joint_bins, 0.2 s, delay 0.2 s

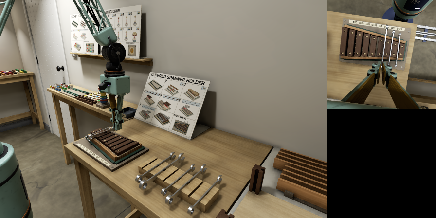R joints 18 24 131 -3 27 -16, 534 -168 72, -5 -1 -100, -1 100 -1, 5. Torso joints 86. Base. Camera 12 -930 481, 70 62 -34, 66 -75 -1

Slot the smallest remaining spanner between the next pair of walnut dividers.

128 128 128 128 127 128 0 128 128 128 128
